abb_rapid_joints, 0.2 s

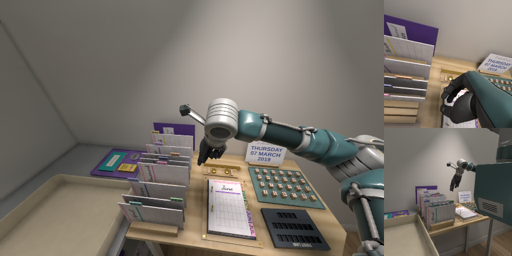R joints 94 40 -75 121 78 -98 111, 463 -35 234, -13 34 -93, 86 -43 -28, 8, tips 15 35 125, 24 58 125, 6 59 125, -10 40 66, -21 39 60. Torso joints 620. Base. Camera 143 -3 582, 84 0 -55, 0 -100 0
MoveAbsJ [94.4,40.5,-75.4,121.4,77.8,-98.4,111.3], vmax, fine, tool0;
g_MoveTo 8.2;
Set_thumb [14.7,35.3,124.6];
Set_index [23.6,58.4,125.1];
Set_middle [6.4,58.6,124.9];
Set_ring [-9.7,39.6,65.8];
Set_little [-21.3,38.9,59.8];
Set_torso [620.0];
Set_base [0.0,0.0,0.0];

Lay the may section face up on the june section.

MoveAbsJ [99.1,28.0,-79.7,114.3,71.9,-99.5,102.3], vmax, fine, tool0;
g_MoveTo 8.0;
Set_thumb [14.6,35.3,124.7];
Set_index [23.6,58.3,125.1];
Set_middle [6.5,58.8,124.8];
Set_ring [-9.8,39.7,65.8];
Set_little [-21.1,38.8,60.0];
Set_torso [618.1];
